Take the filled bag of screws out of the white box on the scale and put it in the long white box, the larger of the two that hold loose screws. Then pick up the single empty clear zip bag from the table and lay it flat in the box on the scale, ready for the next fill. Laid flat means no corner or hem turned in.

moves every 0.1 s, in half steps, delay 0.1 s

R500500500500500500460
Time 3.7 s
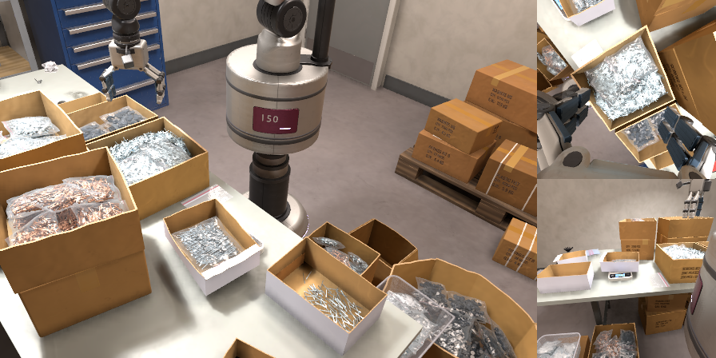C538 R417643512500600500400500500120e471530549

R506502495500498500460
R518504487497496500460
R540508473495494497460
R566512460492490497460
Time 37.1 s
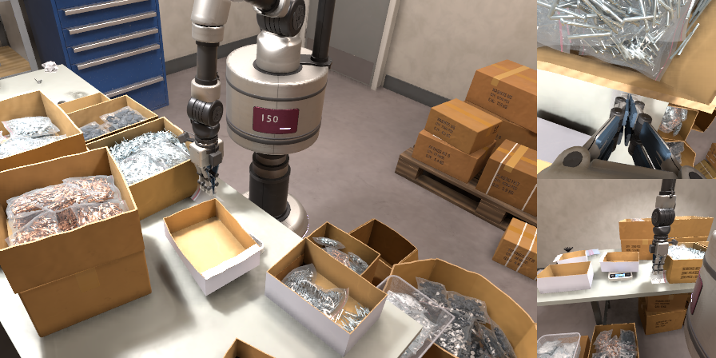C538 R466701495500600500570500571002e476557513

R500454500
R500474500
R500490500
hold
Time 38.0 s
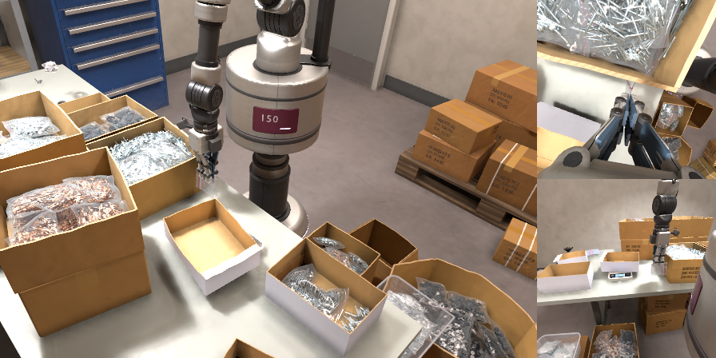C538 R466691495500600500570500571002e480547518

R501408486500490500500
R504412471500478500500
R509438445500462500500
R511468427502448499500
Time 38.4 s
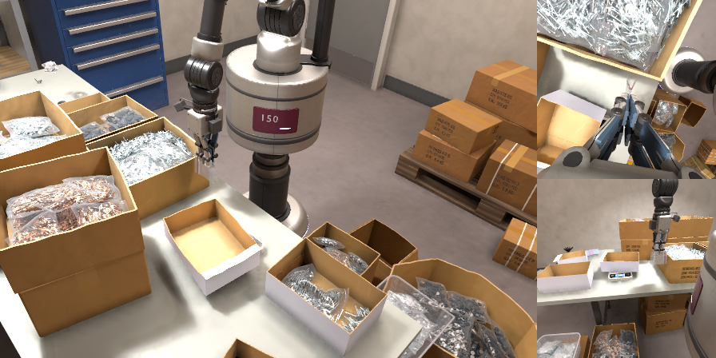C538 R466673491500600500563501578002e486537526

R512490416502440499500
R511498414500438500500
R512500416500438500500
R514500415500438500500
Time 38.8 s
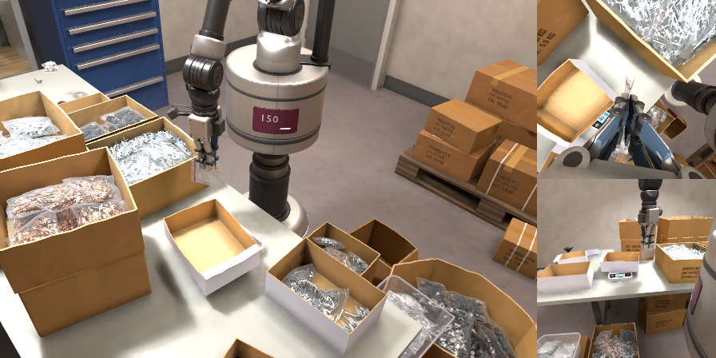C538 R469671475500600500527500596002e489542519

R514502415499440498500
R512502416499440498500
R512500416497438500500
R512502416498440501500
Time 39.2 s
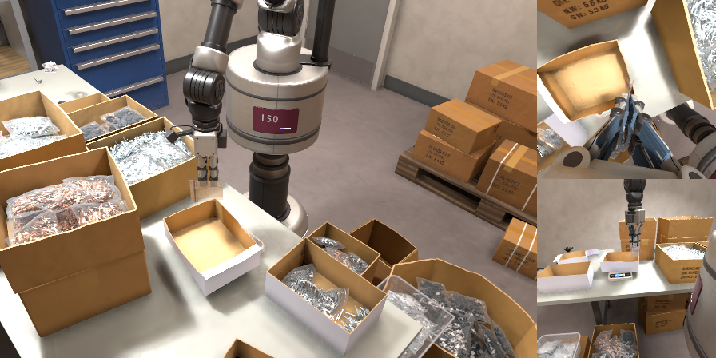C538 R471671458500600501485499599002e491549511

R514510417498440501500
R512520421500444500500
R507540444499460498500
R505560466499476498500
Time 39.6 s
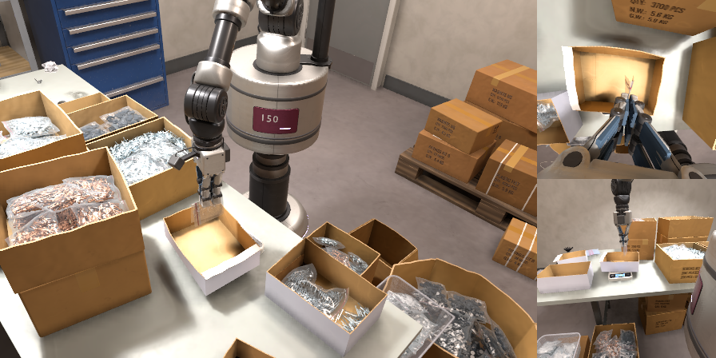C538 R474674442500600501447499585002e492561503

R502574487497488500500
R502574496498496501500
R500566500
R500554500
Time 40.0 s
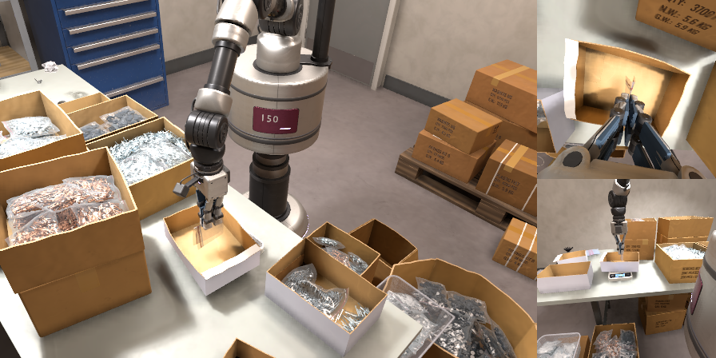C538 R474688439500600501441500581002e492571499

R500542500
R500536500
R498534501
R500534500
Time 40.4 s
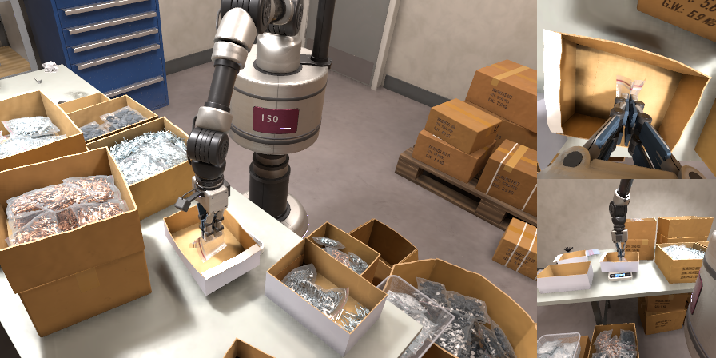C538 R474696439500600500441500581002e491577497

R500534500
R500534500
R500530500
R500524500
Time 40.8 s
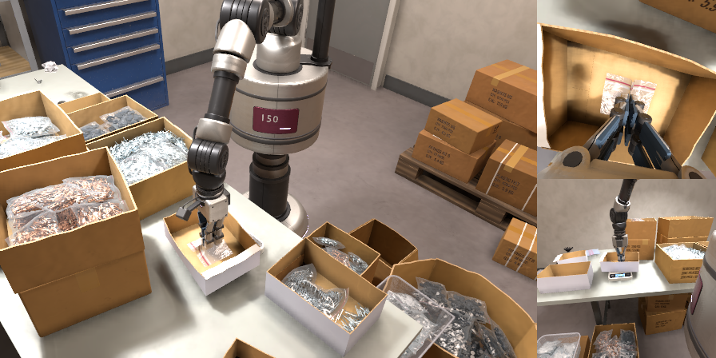C538 R474703439500600500441500581002e491582496

R500514500
R500506500
hold
hold
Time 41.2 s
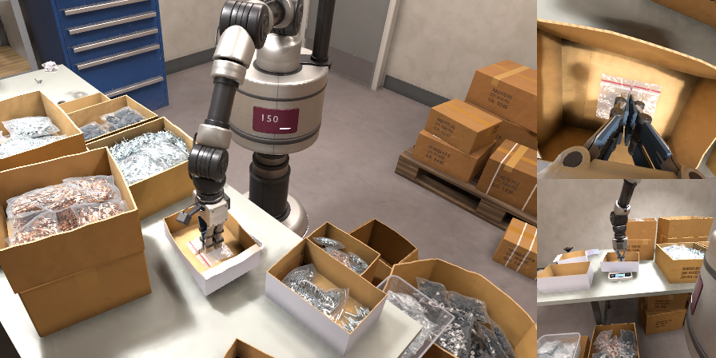C538 R474705439500600500441500581002e491583495

R501506502500500500540
R500506500500500500540
R500506503500500500540
R500506503
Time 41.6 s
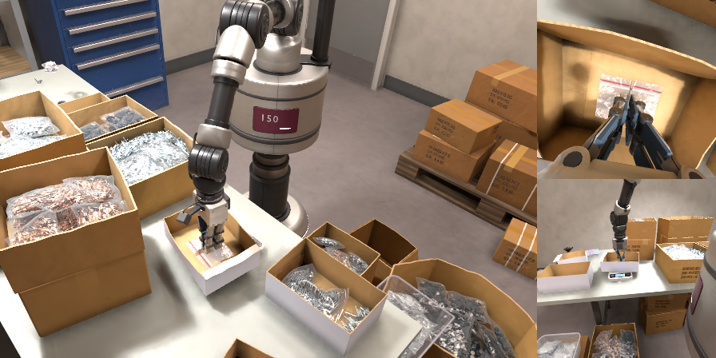C538 R474705439500600500441500581011e491583496

hold
R500510503
hold
R500508503
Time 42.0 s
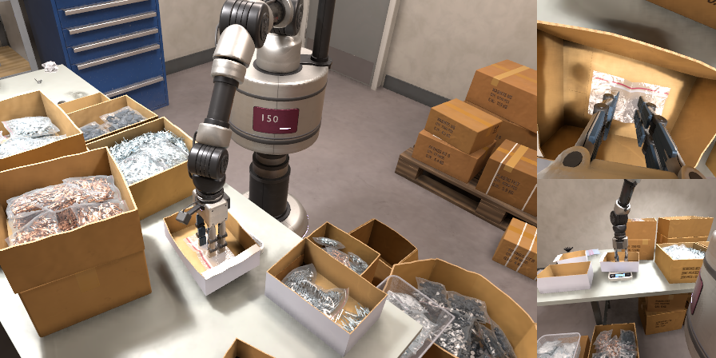C538 R474705439500600500441500581042e491583496

R501498502
R501486502
R501466502
R500446500
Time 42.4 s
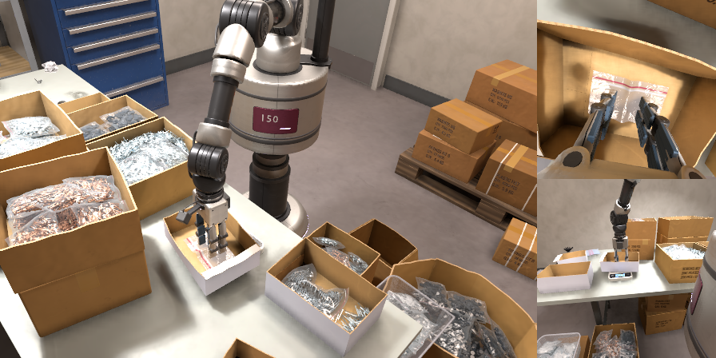C538 R474703439500600500441500581043e491580496

R500426500
R500412500
R500398500
R500396500
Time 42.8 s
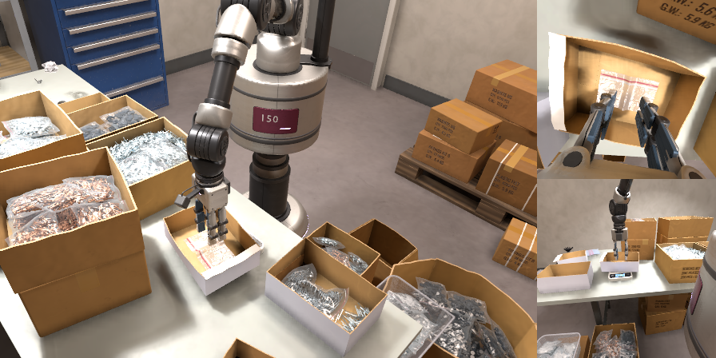C538 R474688439500600499441500581043e492568500

R500404500
R500416500
R500440500
R499460498
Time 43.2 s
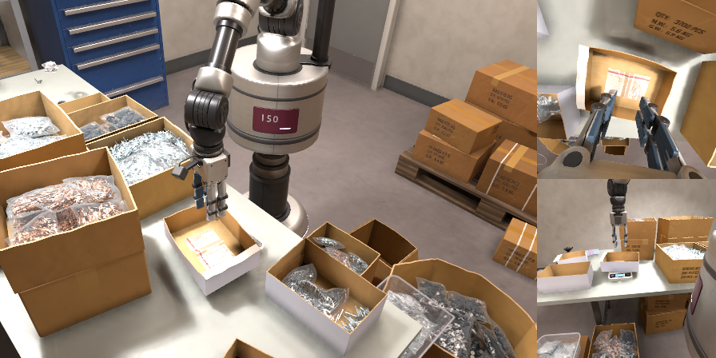C538 R474669439500600499441500581043e493557505

R500484500
hold
hold
hold
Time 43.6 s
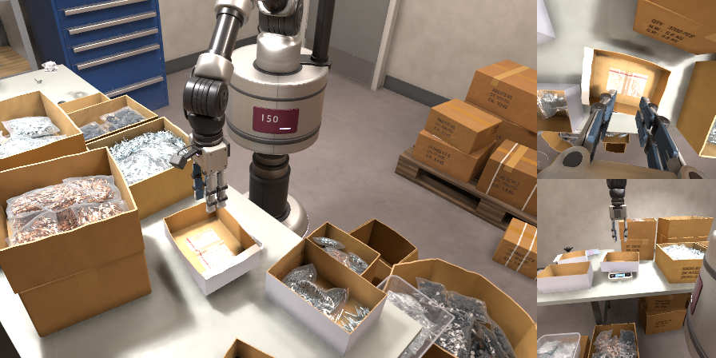C538 R474666439500600500441500581043e494556505

R500500500
hold
hold
hold
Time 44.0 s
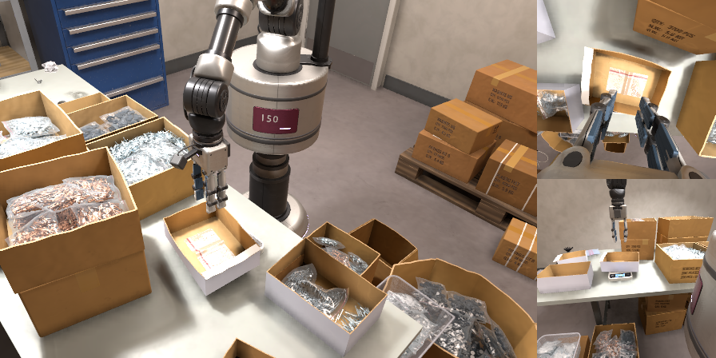C538 R474666439500600500441500581043e494556505

hold
hold
hold
hold
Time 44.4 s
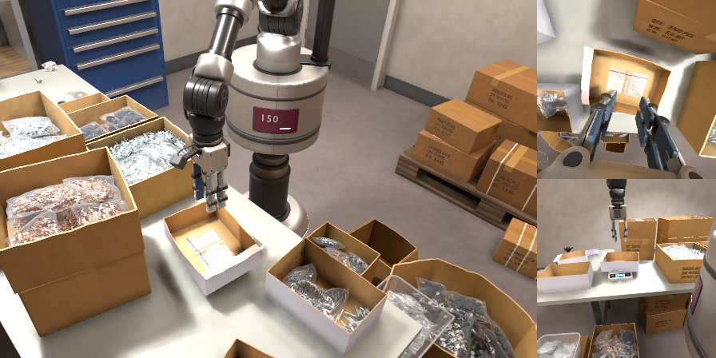C538 R474666439500600500441500581043e494556505

done
